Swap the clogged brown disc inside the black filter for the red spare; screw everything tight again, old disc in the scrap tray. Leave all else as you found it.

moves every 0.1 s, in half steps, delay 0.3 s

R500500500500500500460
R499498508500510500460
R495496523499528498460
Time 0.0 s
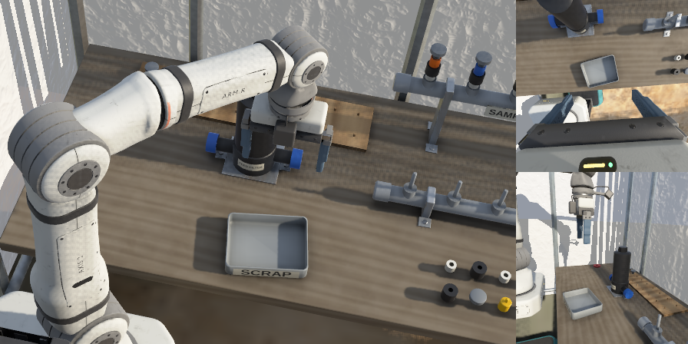C552 R525775467500600501598500480110e452706412

R492494545497552500464
R489494564500574500500
R488496577500590500500
R483496580500596500500
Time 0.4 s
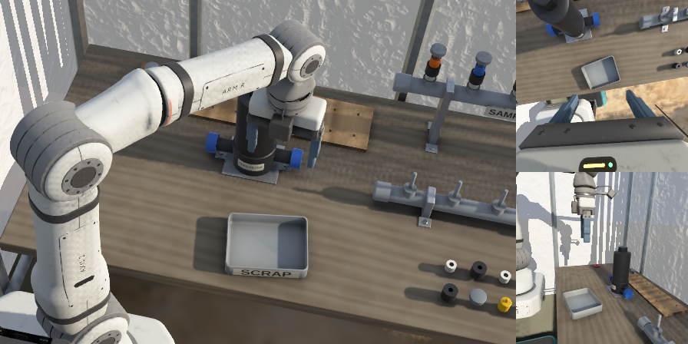C552 R524774472500600500591500460080e453706413

R485500582502598499500
R486504584502600499500
R486508584502600499500
R486512584502598499500
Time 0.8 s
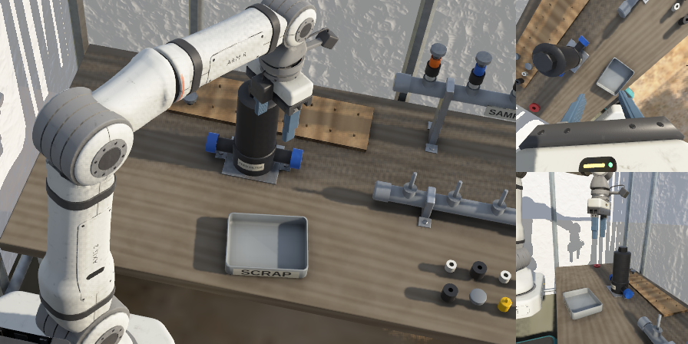C552 R521774489500600500545500411062e459707421

R484512575502590499500
R487512565502580499500
R490510549502560499500
R494508533502540499500
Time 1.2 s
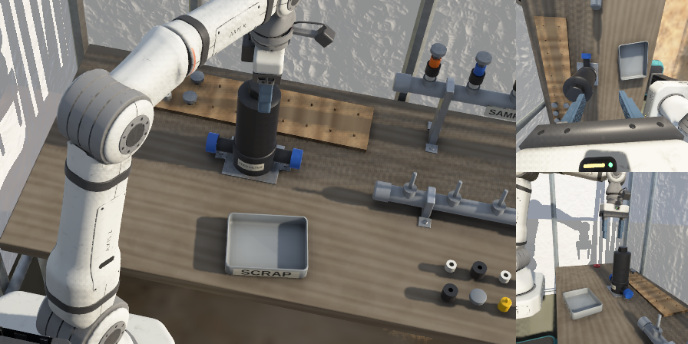C552 R518776507500600499475499403062e464710431

R497504517502522499500
hold
R500500500501502502500
hold
